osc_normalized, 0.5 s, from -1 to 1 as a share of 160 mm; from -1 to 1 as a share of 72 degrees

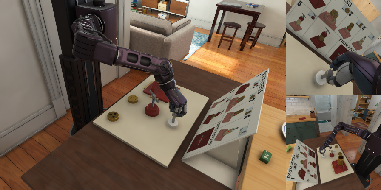R 577 -306 934, 0 0 -100, 96 -28 0, 23, tips 13 22 104, 20 57 106, 5 58 105, -8 34 56, -18 33 50. Base. Camera 620 -891 1449, -25 75 -61, 93 36 7

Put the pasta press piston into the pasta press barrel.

[0.000, -0.001, -0.023, 0.000, 0.000, 0.000, 0.94, 0.004, 0.040, -0.010, -0.001, -0.032, -0.006, 0.000, -0.025, -0.007, 0.000, 0.000, -0.009, -0.001, 0.001, -0.007, 0.000, 0.000, 0.000]
